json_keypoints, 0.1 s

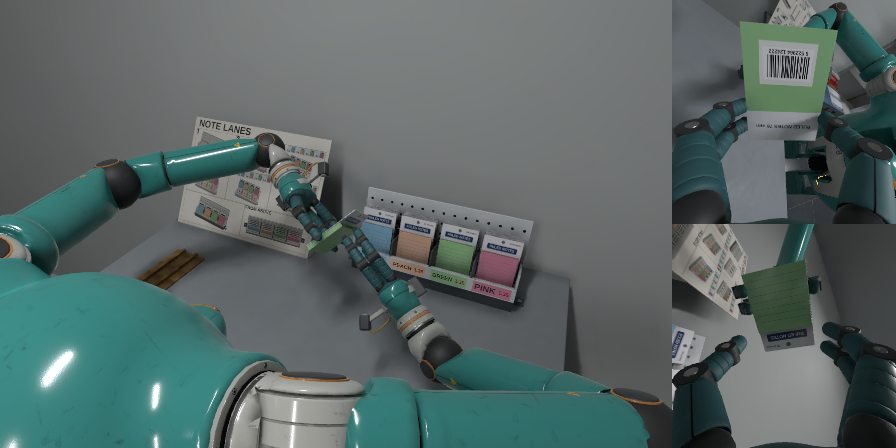R 455 -120 219, 44 79 43, -70 0 72, 84, tips 0 -51 146, 12 50 147, -12 50 147. L 458 -49 215, -44 -79 -43, -77 8 64, 73, tips 0 46 145, 12 -44 147, -12 -44 147. Base. Camera -161 -363 690, 76 36 -54, 43 -90 -1
{"right": {"points": [401.8, -214.8, 167.1, 490.8, -120.2, 181.8, 418.7, -120.6, 256.2], "thumb": [0.0, -51.0, 145.5], "index": [11.5, 49.6, 146.7], "middle": [-11.5, 49.7, 146.8]}, "left": {"points": [511.2, 45.7, 267.2, 422.4, -44.9, 245.1, 493.7, -52.3, 185.6], "thumb": [0.0, 46.3, 145.4], "index": [11.5, -43.9, 146.7], "middle": [-11.5, -44.0, 146.6]}, "base": [0.0, 0.0, 0.000]}

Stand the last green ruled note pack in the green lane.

{"right": {"points": [399.5, -208.1, 162.6, 491.5, -117.4, 182.7, 418.0, -118.6, 256.1], "thumb": [0.0, -50.5, 145.4], "index": [11.5, 49.3, 146.7], "middle": [-11.5, 50.0, 146.8]}, "left": {"points": [511.2, 45.6, 267.2, 428.2, -45.5, 240.3, 488.0, -51.8, 190.4], "thumb": [0.0, 34.9, 144.6], "index": [11.5, -35.0, 145.5], "middle": [-11.5, -35.2, 145.6]}, "base": [0.1, 0.0, 0.000]}
